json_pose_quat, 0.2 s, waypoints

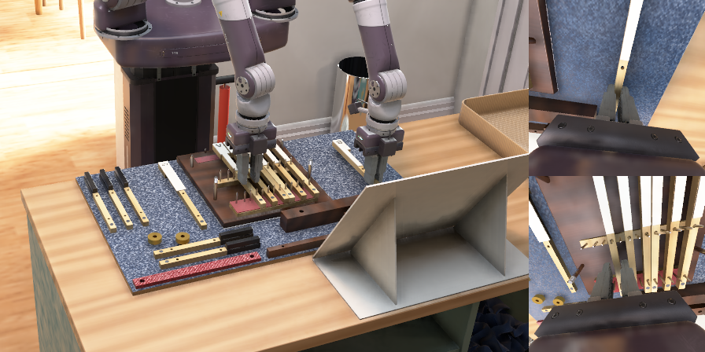R 467 -41 931, 0 0 -100, 0 100 0, 18. L 524 238 905, 0 0 -100, 1 100 0, 11. Base. Camera 1899 -732 1919, -76 39 -53, 42 91 6
{"right": {"position": [0.467, -0.041, 0.931], "rotation": [0.000, 0.001, -1.000, 0.001], "gripper": 0.018}, "left": {"position": [0.524, 0.238, 0.905], "rotation": [0.002, -0.003, -1.000, 0.002], "gripper": 0.011}, "base": [0.000, 0.000, 0.000]}

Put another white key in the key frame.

{"right": {"position": [0.463, -0.052, 0.965], "rotation": [0.000, 0.000, -1.000, 0.000]}, "left": {"position": [0.522, 0.232, 0.947], "rotation": [0.001, 0.000, -1.000, 0.000], "gripper": 0.000}, "base": [0.001, 0.000, 0.000]}
